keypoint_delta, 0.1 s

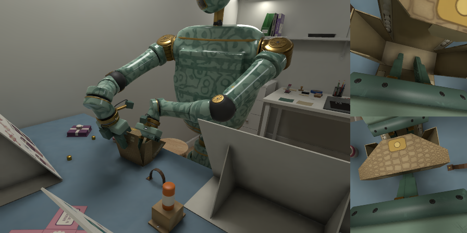R -173 365 671, 24 91 34, 83 -1 -56, 0. L -129 437 729, -32 82 -48, -83 -1 55, 24. Base. Camera 454, 1 34 94, 100 -4 0

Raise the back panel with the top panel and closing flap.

R485506481462510494511509460 L500504498503501498496501503
